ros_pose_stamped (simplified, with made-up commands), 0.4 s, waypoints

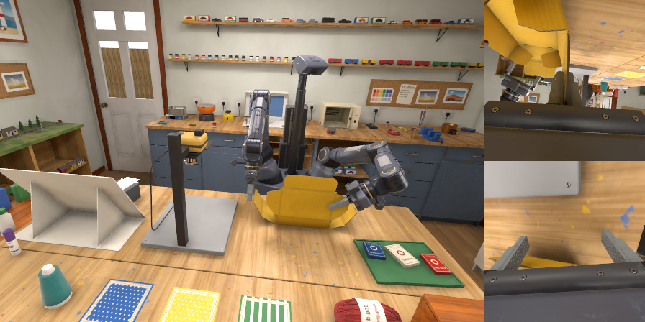R 476 -235 54, 34 -1 -94, -94 1 -34, 110. L 630 79 129, -4 -81 -58, 100 -1 -6, 2. Base. Camera 1434 -185 627, -92 -9 -39, -11 99 3
right_pose: {position: {x: 0.4765, y: -0.2348, z: 0.0541}, orientation: {x: -0.694, y: 0.699, z: -0.125, w: 0.121}}
right_gripper: {position: 0.1100}
left_pose: {position: {x: 0.6296, y: 0.0788, z: 0.1289}, orientation: {x: 0.622, y: 0.635, z: -0.344, w: 0.303}}
left_gripper: {position: 0.0024}
base: {forward: 0.0000, left: 0.0000, turn_left: 0.000}

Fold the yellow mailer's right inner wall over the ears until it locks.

right_pose: {position: {x: 0.4801, y: -0.2344, z: 0.0538}, orientation: {x: -0.696, y: 0.696, z: -0.124, w: 0.126}}
left_pose: {position: {x: 0.6309, y: 0.0781, z: 0.1310}, orientation: {x: 0.624, y: 0.632, z: -0.342, w: 0.306}}
left_gripper: {position: 0.0000}
base: {forward: 0.0001, left: 0.0003, turn_left: 0.000}
